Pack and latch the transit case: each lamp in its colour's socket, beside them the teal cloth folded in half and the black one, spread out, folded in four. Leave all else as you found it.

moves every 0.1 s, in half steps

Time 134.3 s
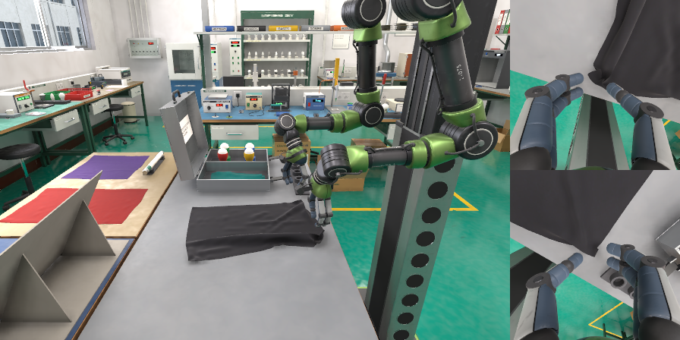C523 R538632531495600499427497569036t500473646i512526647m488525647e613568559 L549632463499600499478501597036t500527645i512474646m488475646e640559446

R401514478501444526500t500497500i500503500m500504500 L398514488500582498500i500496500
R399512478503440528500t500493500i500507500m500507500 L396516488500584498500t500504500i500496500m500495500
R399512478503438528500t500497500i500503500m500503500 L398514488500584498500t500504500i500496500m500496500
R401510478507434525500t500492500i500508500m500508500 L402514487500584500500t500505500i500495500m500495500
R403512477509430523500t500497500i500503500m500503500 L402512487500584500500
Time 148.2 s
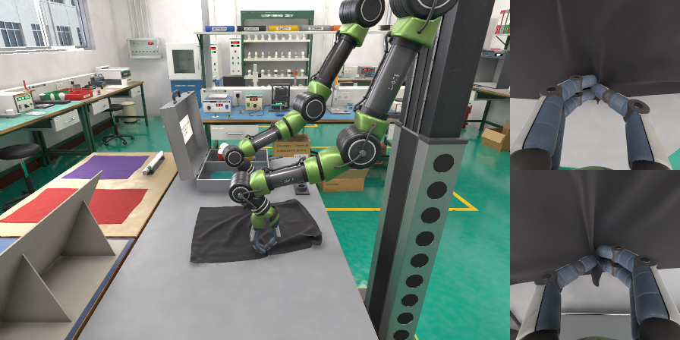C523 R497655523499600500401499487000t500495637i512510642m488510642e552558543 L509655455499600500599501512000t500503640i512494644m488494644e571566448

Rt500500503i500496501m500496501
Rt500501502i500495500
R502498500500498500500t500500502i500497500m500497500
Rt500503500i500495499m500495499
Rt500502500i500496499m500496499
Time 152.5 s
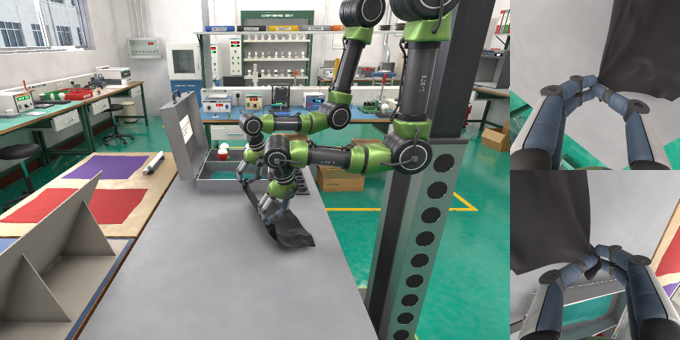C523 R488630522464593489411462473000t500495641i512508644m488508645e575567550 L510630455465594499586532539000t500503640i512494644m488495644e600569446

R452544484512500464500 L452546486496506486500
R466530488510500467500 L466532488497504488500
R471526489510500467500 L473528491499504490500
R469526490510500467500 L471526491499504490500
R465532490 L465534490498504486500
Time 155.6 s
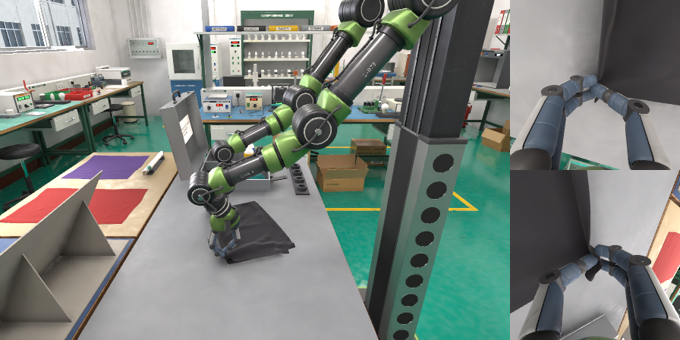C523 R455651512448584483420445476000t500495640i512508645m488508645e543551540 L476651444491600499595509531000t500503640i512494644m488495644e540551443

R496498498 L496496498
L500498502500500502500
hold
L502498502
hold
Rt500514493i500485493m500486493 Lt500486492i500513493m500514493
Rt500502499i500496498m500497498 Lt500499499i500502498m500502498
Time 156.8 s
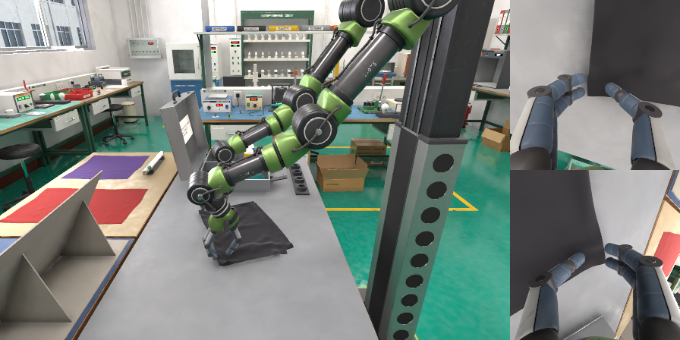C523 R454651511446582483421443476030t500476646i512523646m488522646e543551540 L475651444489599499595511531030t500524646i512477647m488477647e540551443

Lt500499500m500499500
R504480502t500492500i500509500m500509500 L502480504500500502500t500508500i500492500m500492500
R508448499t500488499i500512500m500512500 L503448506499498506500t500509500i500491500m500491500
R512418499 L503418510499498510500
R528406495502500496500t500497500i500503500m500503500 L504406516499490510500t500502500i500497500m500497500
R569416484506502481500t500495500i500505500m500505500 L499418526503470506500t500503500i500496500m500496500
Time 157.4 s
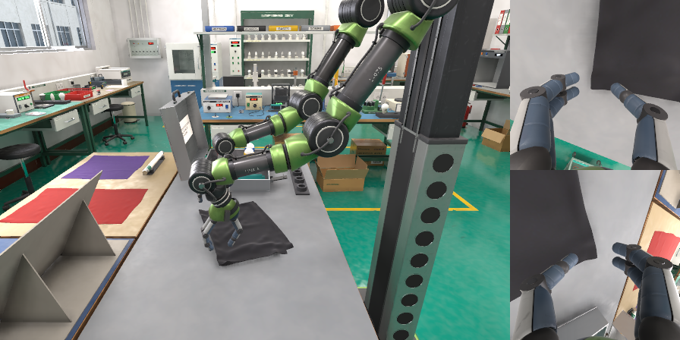C523 R456641511446583483421444476050t500466645i512533646m488533646e550557542 L475641445485599498594515532046t500532646i512469647m488469647e549557444

R609440471510502467500 L494442537504448498500
R642470459513504454500 L487468546507432489500
R658494455512504452500 L486484550509424487500
R666508454507504461500 L484496554509418489500
R672514456501506472500 L487502558509416493500
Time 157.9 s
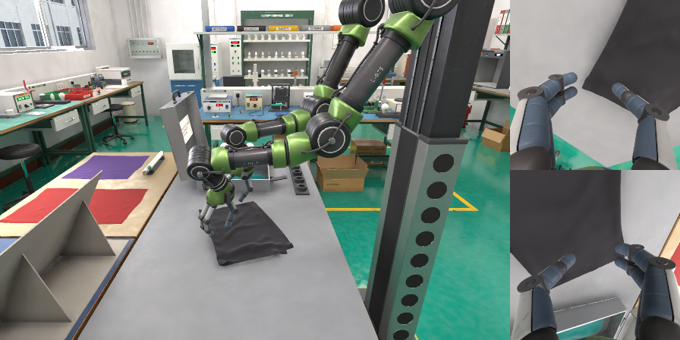C523 R482634504469595490409467475057t500462645i512537646m488537646e561561541 L472634453491600496571509569051t500534646i512466647m488466647e549557445

R676516455494510483500 L487504562507414495500
R663514461491512489500 L489506564508414497500
R614510474 L487506564506414497500
R559506487495504495500 L487508562506414497500
R520502496 L483510562506414497500
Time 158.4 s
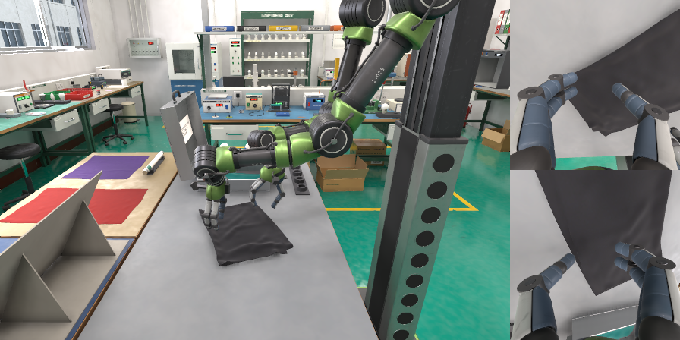C523 R509637497476596488405474481058t500462645i512537646m488537646e579567546 L469635466497600496520504598051t500534646i512466647m488466647e552558447

L483510560508414497500
L485510562508414499500
L488508556506422499500
L495502541504446500500
hold
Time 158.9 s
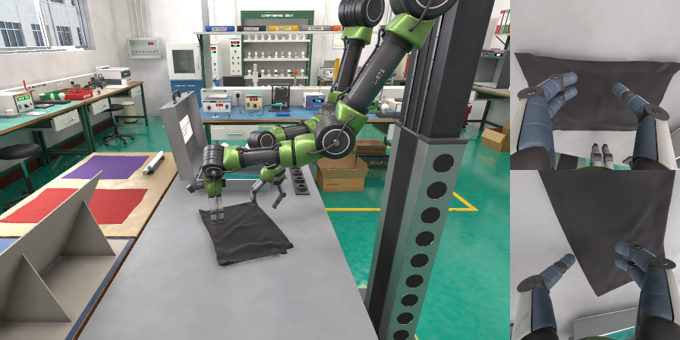C523 R510637497477597488405475481058t500462645i512537646m488537646e579567546 L466637477500600499465501594051t500534646i512466647m488466647e556560451

L501500508
hold
R500500500
hold
hold
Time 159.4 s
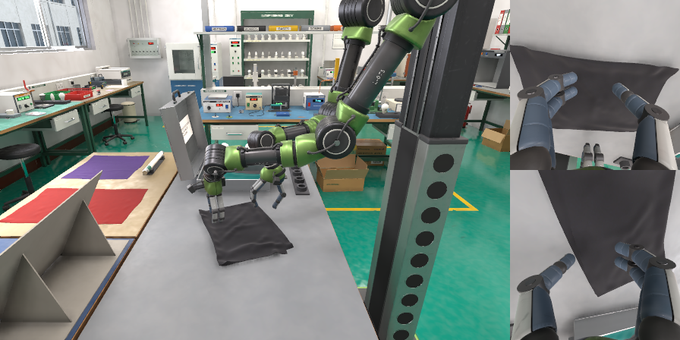C523 R510637497477597488405475481058t500462645i512537646m488537646e579567546 L466637478500600500461500592051t500534646i512466647m488466647e556560451

L504498500
hold
L504498500
hold
hold
R505508495502494500500 L500518500
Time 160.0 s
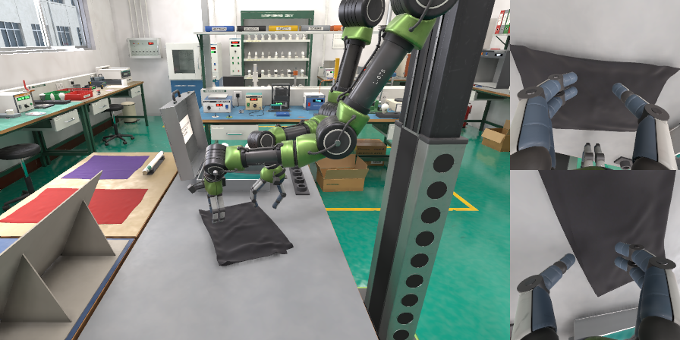C523 R510637497477597488405475481058t500462645i512537646m488537646e579567546 L466637478500600500461500592051t500534646i512466647m488466647e556560451

R507520491505486495500 L498538500500504502500
R508540485511480487500 L496554500500506502500
R506556485516480478500 L496560500498508500500
R503568488519484472500 L496560500498506500500
R501574492520488467500 L498562500
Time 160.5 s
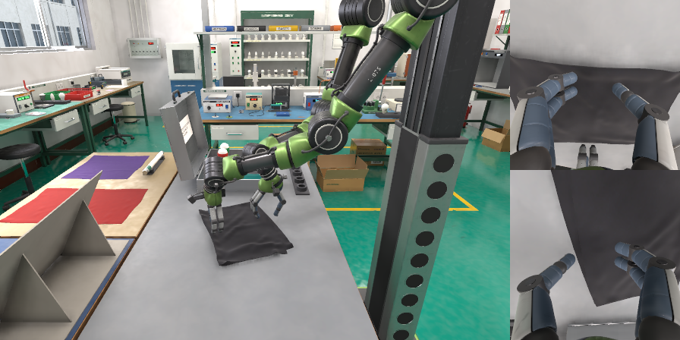C523 R511647494490599494406489469058t500462645i512537646m488537646e570564539 L465648478500600499465501594051t500534646i512466647m488466647e551557452

R502564498515492474500 L500554500
R502548500 L502542500
R504530504 L504524500
L506512501
Lt500501500
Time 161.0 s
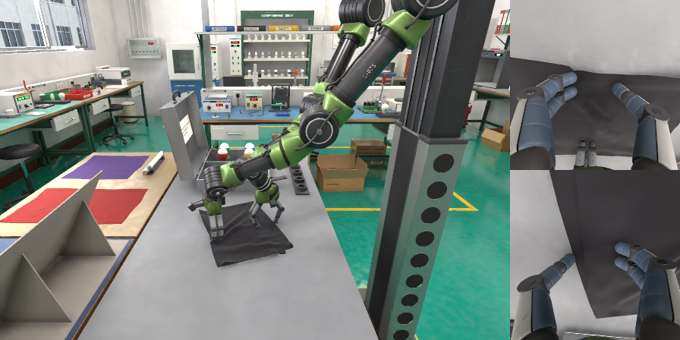C523 R511655494499600499406498466058t500462645i512537646m488537646e558558531 L465655478499600499465500594051t500534646i512466647m488466647e545553453

hold
hold
R500504502t500501500 L504504500t500498500i500502500m500502500
R498504500t500506499i500496500m500496500 L506502499t500492499i500506499m500506499
Rt500516497i500489499m500489499 L506502499502502500500t500483496i500513498m500513498
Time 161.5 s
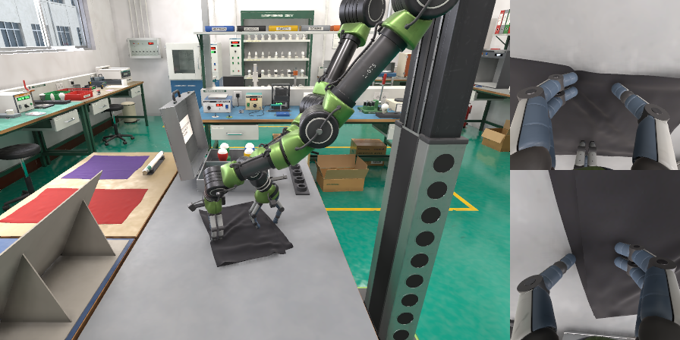C523 R510655494499600499406498466054t500464645i512535646m488535646e558558531 L465655478499600499465501594047t500532645i512468646m488468646e544553453

R496502498t500520496i500486498m500486498 Lt500474491i500520495m500520495
R498502500502498498500t500526492i500479495m500479495 Lt500473490i500522494m500522494
R498502500t500524491i500477494m500477494 Lt500483494i500517496m500517496
R498500500t500516495i500482496m500483496 L502496502t500495501i500508500m500508500
R496498498t500504501i500492500m500493500 L502496502500502500500t500503504i500501502m500500502
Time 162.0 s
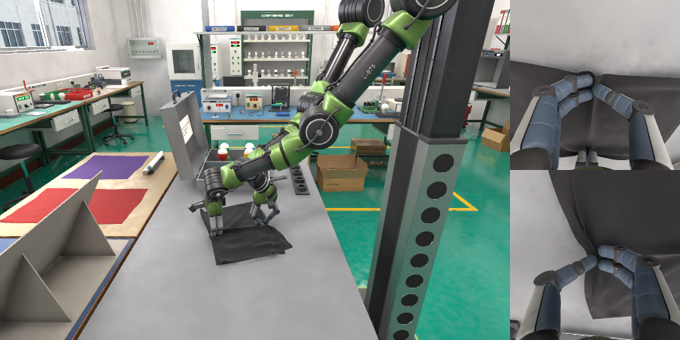C523 R509655493499600500406499465000t500495636i512512641m488511641e556556529 L465655478499600500466500594000t500506638i512488643m488490642e545554452

R496498498t500496505i500499502m500500503 Lt500507505i500498502m500496503
R496498498t500495505i500500502m500502503 Lt500511505i500494502m500492503
R494500499500498500500t500493504i500503502m500504502 Lt500513505i500492503m500490503
R494500499t500491504i500505503m500506502 Lt500508504i500494503m500494503
R494500499t500489504i500507503m500507503 Lt500505502i500495502m500495502
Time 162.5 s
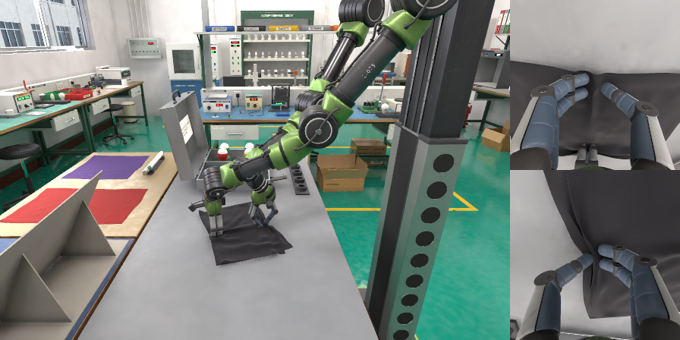C523 R508655493500600500407500464009t500487642i512514644m488514644e553554528 L465655478499600500467500594018t500518645i512483646m488482646e544553452

R496500500t500493504i500505503m500505503 L504500500500502500500t500501501i500499501m500500501
R496500500t500499501i500502501m500501501 Lt500495498i500504499m500504499
R496502500t500506498i500496499m500496499 Lt500487495i500510497m500510497
R494502499500498500500t500514494i500489496m500489496 Lt500478490i500517494m500517494
R494502499t500522489i500483493m500483493 Lt500478488i500519492m500518492
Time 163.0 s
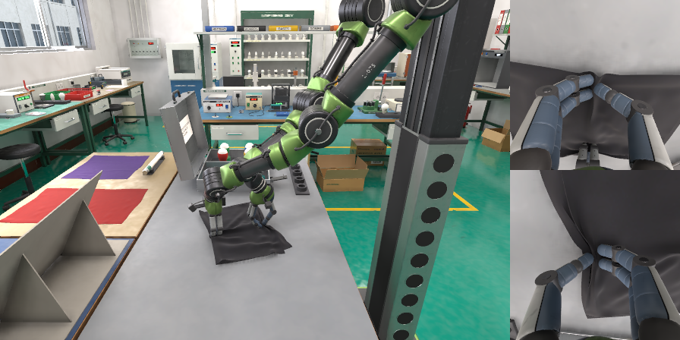C523 R506655492500600500407500464000t500492641i512510644m488510643e551553527 L465655478500600500467500595000t500506640i512490644m488492643e544553452

R496500498t500520489i500484493m500483493 L502498502500502500500t500483491i500517493m500515494
R498498500t500516491i500486494m500486494
Ri500486494
R500500502 Lt500484492i500517493m500513494
Rt500516492 Lm500514494
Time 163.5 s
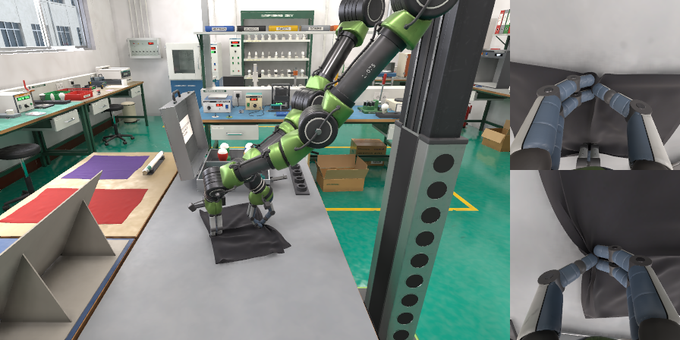C523 R506655492500600500407500463000t500495640i512507643m488507643e550551526 L465655478500600500468500595000t500505640i512491644m488493643e544553452

Rm500486494
Lt500483491i500518492
Ri500486494 Lm500515493
Rt500517491
hold
R502484500i500485493m500485493 L502484502500502500500t500482490
R502456500500502500500t500517490 L502456502500504500500
R502434502495506507500m500484493 L502434502
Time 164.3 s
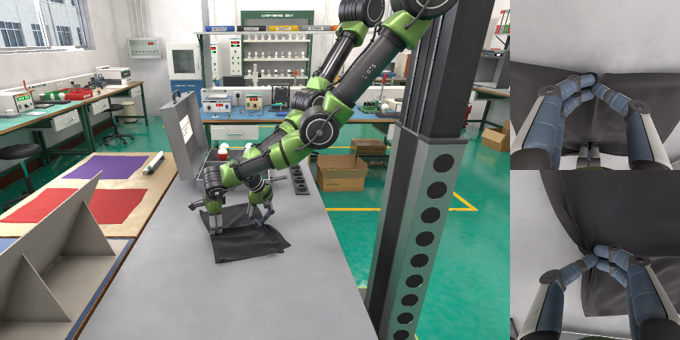C523 R505653492500600500407500463000t500496641i512507644m488508644e551553527 L465653478500600500469500595000t500505641i512491645m488493644e546554452

R506426503488510520500 L504426500498504500500i500518491m500516492
R509430507481512530500 L506428501498504500500
R511430505478514537500 L504428500500504500500
R506422501476516537500t500518490i500485493 L502422500500504500500
R502412498476518533500 L495414495500506500500
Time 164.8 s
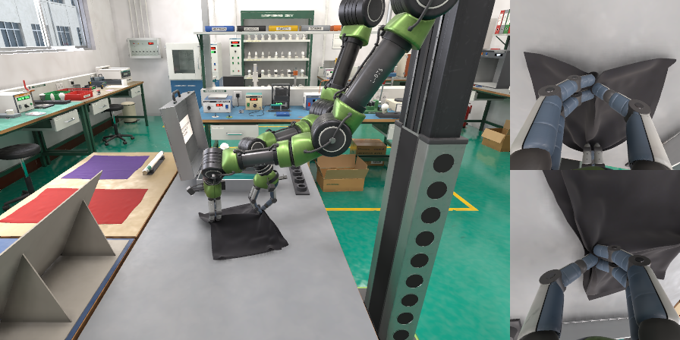C523 R506639492481598490406479472000t500496641i512507644m488507644e571565540 L465638478499600500472500596000t500505641i512491645m488493644e553559451

R495404491475518529500 L491406491500506500500
R488396481477520525500i500484492m500483492 L482396486500508500500
R480386466475524523500 L472386481500508500500
R472378453474526519500 L463378476500508500500
R465376444474528515500 L456376469500508498500
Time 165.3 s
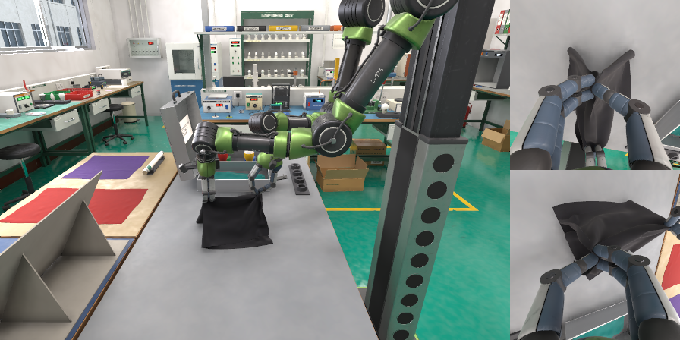C523 R502618487462590478409459491000t500496641i512507644m488507644e579567546 L461617475499600500477500597000t500505641i512492645m488493644e552558450

R458376438473528509500 L452376465500510498500
R456378437472526505500 L449376464500510498500
R463396446476522503500 L456394469500508500500
R476432465 L473430479
R490466483
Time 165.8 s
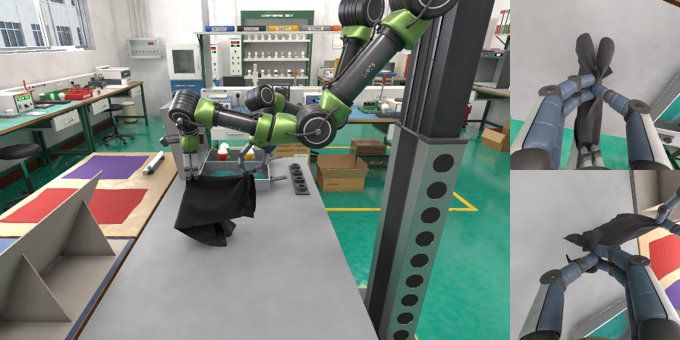C523 R494596476454584471411456514000t500496641i512507644m488507644e573565541 L451595468499600500482500598000t500505641i512492645m488493644e541551448

L500486498
hold
hold
hold
hold
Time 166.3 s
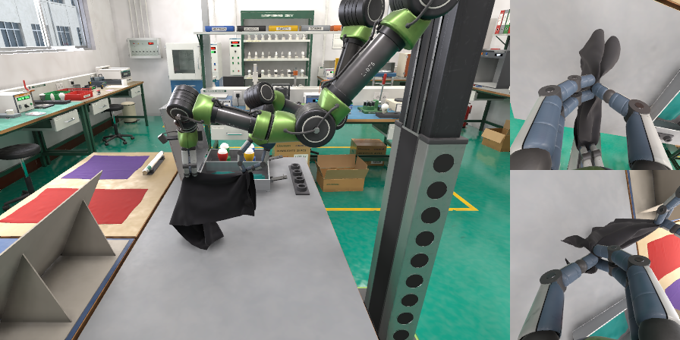C523 R494594475453583470412456515000t500496641i512507644m488507644e573565541 L451594468499600500482500598000t500505641i512492645m488493644e540551448

hold
L502500502
L502500502
hold
hold
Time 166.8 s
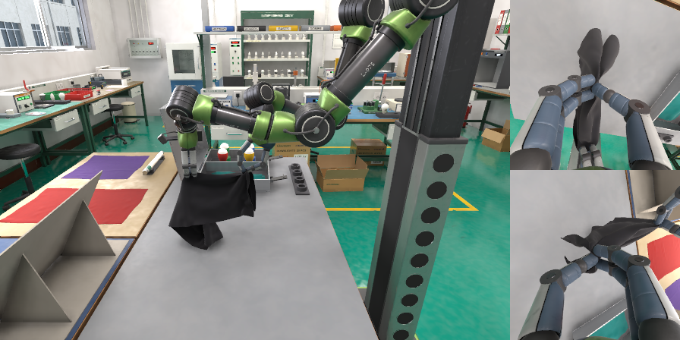C523 R493594475453583470412456515000t500496641i512507644m488507644e573565541 L451594468499600500482500598000t500505641i512492645m488493644e540551448

hold
hold
hold
hold
hold
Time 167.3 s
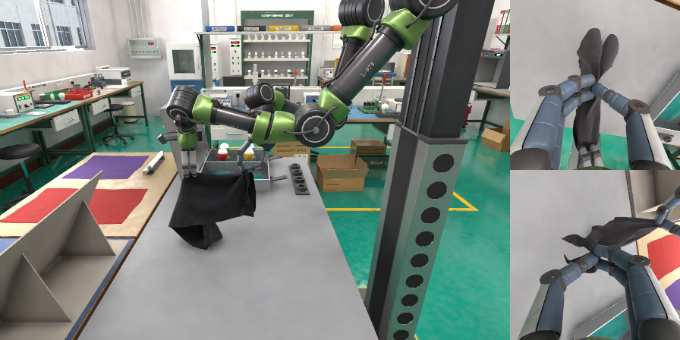C523 R493594475453583470411456515000t500496641i512507644m488507644e573565541 L451594468499600500482500598000t500505641i512492645m488493644e540551448

hold
hold
hold
R502508500e498508498 L502508502e494506501
R502524500e498524498 L502524502e494522501
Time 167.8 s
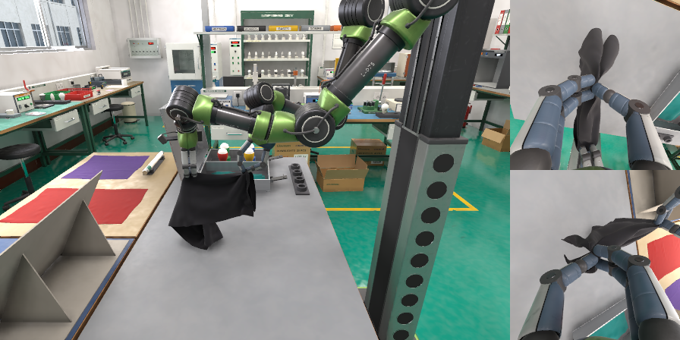C523 R493594475453583470412456515000t500496641i512507644m488507644e573565541 L451594468499600500482500598000t500505641i512492645m488493644e540551448

R502544500e498542500 L502542502e494538501
R500558502e500552500 L502558500e496550500
R500564502e500556502 L502562500e496552500
R502560502e500556500 L502560500e496552500
R502556502e500554500 L502556502e496552500
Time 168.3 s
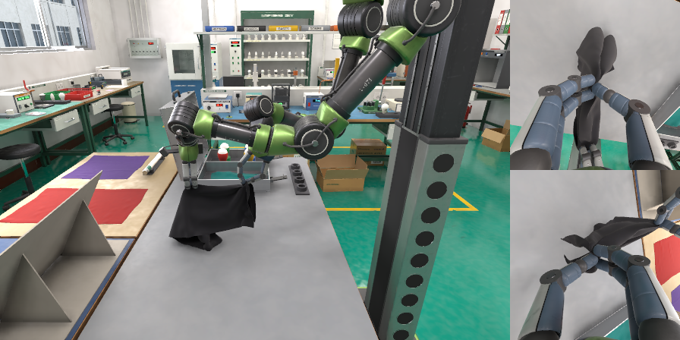C523 R493606475454583470411456515000t500496641i512507644m488507644e573575541 L451605468499600500482500598000t500505641i512492645m488493644e540560448

R502550502e498554500 L504550502e496552500
R502540502e496554496 L504540502e494550501
hold
hold
hold
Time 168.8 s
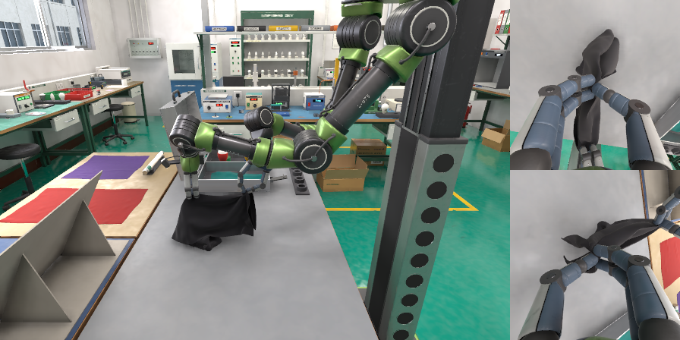C523 R493613475453583470412456515000t500496641i512507644m488507644e572584541 L451613468499600500482500598000t500505641i512492645m488493644e540569448

hold
hold
hold
R502500500 B500498499
B500489496
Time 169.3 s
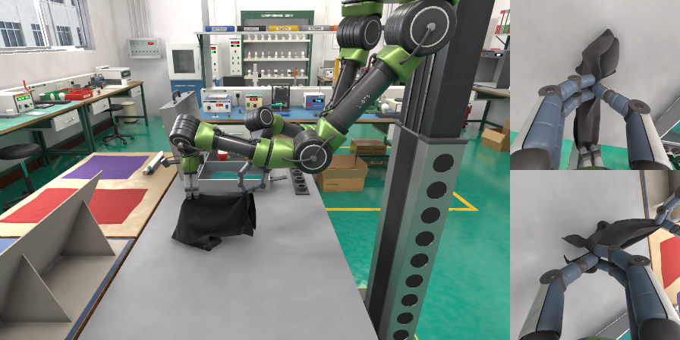C523 R493613475453583471412456515000t500496641i512507644m488507644e572584541 L451613469499600500483500598000t500505641i512492645m488493644e540569448

B499476492
B499463487
B499452482
B498443479
B497437477
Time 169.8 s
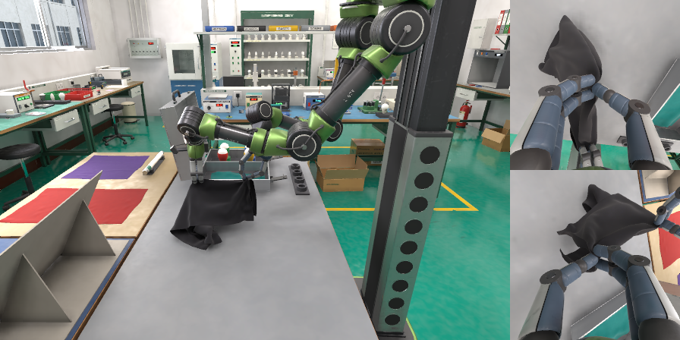C523 R493613506452583473413456520000t500496641i512507644m488507644e575584563 L450613502499600500488500599000t500504641i512491645m488493644e538569472

B498435476
B498435476
B498439478
L502500498 B498445480
B498453482
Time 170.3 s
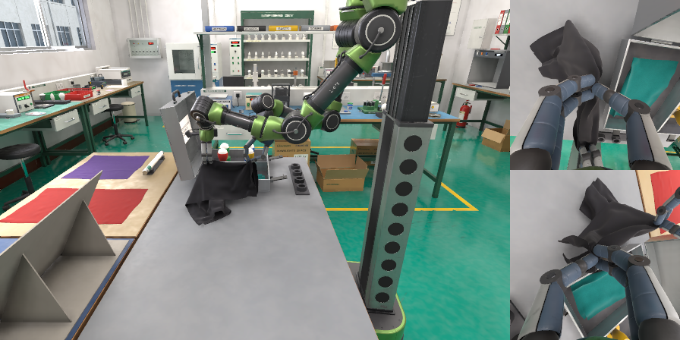C523 R495613548450583477414456527000t500496641i512507644m488507644e582584599 L452613547499600500496500600000t500504641i512492645m488493644e538570511

B499464486
B499477491
B500490496
hold
hold
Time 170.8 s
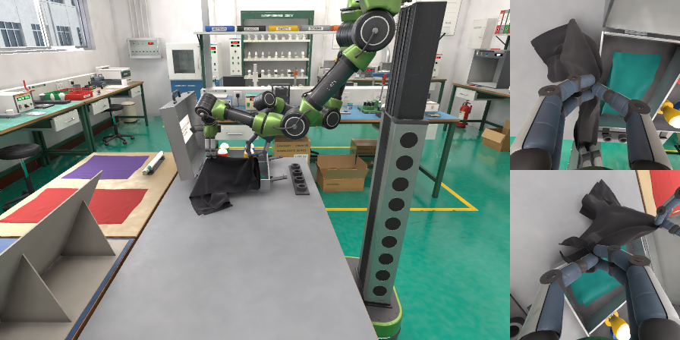C523 R496613558449583478415456529000t500496641i512507644m488507644e585584610 L453613559499600500499500600000t500504641i512492645m488493644e538569524

hold
hold
hold
hold
hold
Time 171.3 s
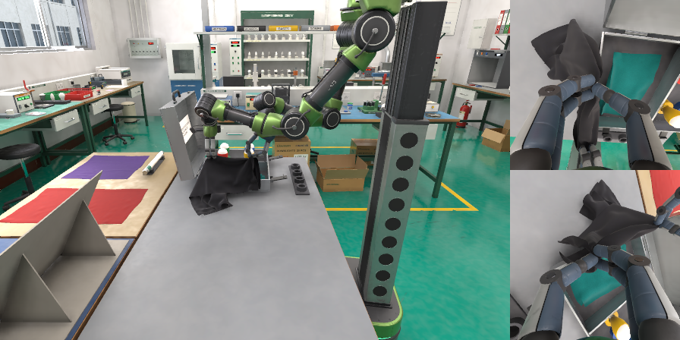C523 R496613559449583478415456529000t500496641i512507644m488507644e585584610 L453613559499600500499500600000t500504641i512492645m488493644e538569524

R501502504 L503502503
R503516530506502500500 L503516530506500500500
R504532565513504501500 L504532563513500501500
R508546591517504501500 L506544592516500499500
R507552604521504502500 L507550604519500501500
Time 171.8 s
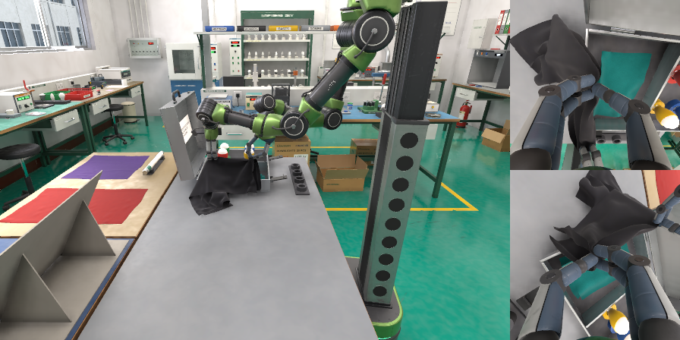C523 R497618568449584484416454527000t500496641i512507644m488507644e588585613 L454618569500600506499494600000t500504641i512491645m488493644e538569526

R507554604524502504500 L508554606521500500500
R507556602528500502500 L507556602521502500500
R506558594529498500500 L506556594521502500500
R504558586530498497500 L505556584519500501500
R502556579532496495500 L504556578517500501500
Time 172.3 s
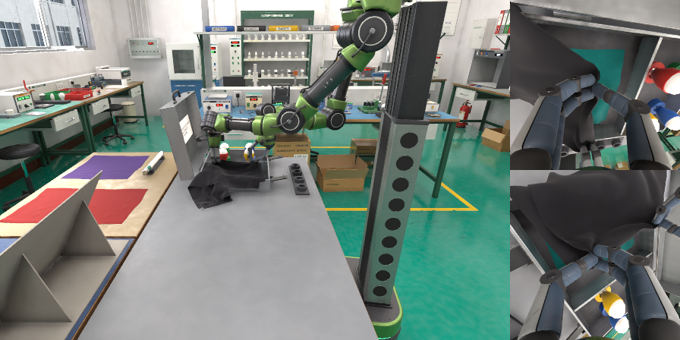C523 R497630588448586500416449518000t500496641i512507644m488507644e593586617 L454630589500598520499480598000t500504641i512491645m488493644e536566532

R502556572531494491500 L502556572517500501500
R502558570530492489500 L503556570516498506500
R501558568532492487500 L505558567515494510500
R500558566531492485500 L505558567514488519500
R501554562531492485500 L506556565512482526500
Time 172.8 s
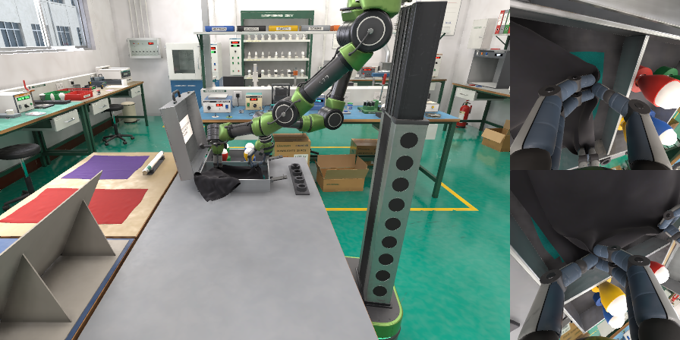C523 R497642603455588516411454503000t500496641i512507644m488507644e591586617 L454642603493595529497470595000t500504641i512491645m488493644e532561538

R503540545521494488500 L505540546509484523500
R503522526
hold
hold
R502498499502500499500
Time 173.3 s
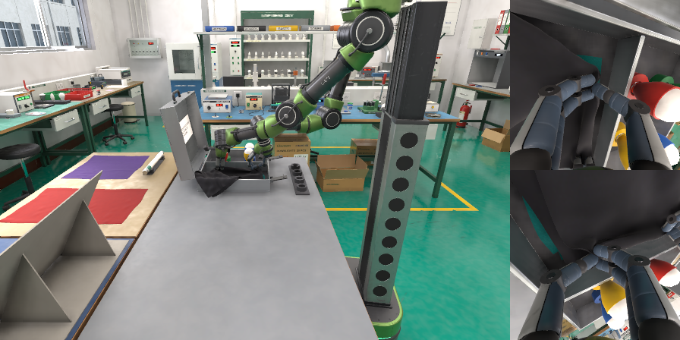C523 R497646608459589521409458498000t500496641i512507644m488507644e588585616 L454646608484594531494467594000t500504641i512491645m488493644e536563540

hold
hold
L504498499
hold
R501498498 L505496496
hold
